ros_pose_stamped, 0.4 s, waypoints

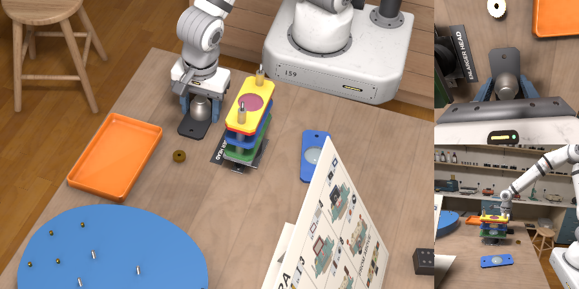R 449 -173 12, 1 0 -100, -3 -100 0, 57. Camera 1325 142 1011, -61 -19 -76, -32 95 2
pose: {position: {x: 0.4488, y: -0.1732, z: 0.0121}, orientation: {x: -1.000, y: 0.016, z: -0.003, w: 0.000}}
gripper: {position: 0.0573}

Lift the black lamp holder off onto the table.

pose: {position: {x: 0.4486, y: -0.1732, z: 0.0134}, orientation: {x: -1.000, y: 0.014, z: -0.002, w: 0.000}}
gripper: {position: 0.0689}
